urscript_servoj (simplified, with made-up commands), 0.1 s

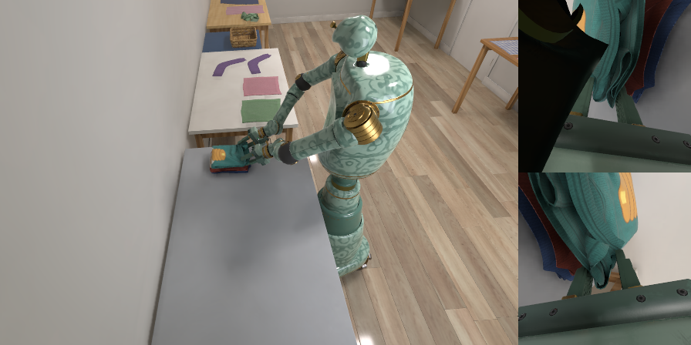R joints 48 37 -94 83 -15 -48 30, 547 -181 69, 85 17 -49, 49 8 87, 32. L joints 56 -7 -116 61 21 -84 55, 509 -54 68, 87 1 -49, -49 -7 -87, 32. Torso joints 448. Base. Camera 264 1103 1135, 11 -71 -70, -99 -12 -4
right: servoj([0.8440, 0.6414, -1.6431, 1.4572, -0.2585, -0.8308, 0.5177])
right: rq_move(180)
left: servoj([0.9842, -0.1254, -2.0173, 1.0581, 0.3671, -1.4627, 0.9565])
left: rq_move(182)
set_torso([0.448])
set_base([0.000, 0.000, 0.0000])

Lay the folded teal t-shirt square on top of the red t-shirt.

right: servoj([0.8394, 0.6451, -1.6421, 1.4658, -0.2589, -0.8368, 0.5178])
left: servoj([0.9781, -0.1239, -2.0166, 1.0652, 0.3661, -1.4706, 0.9609])
left: rq_move(173)
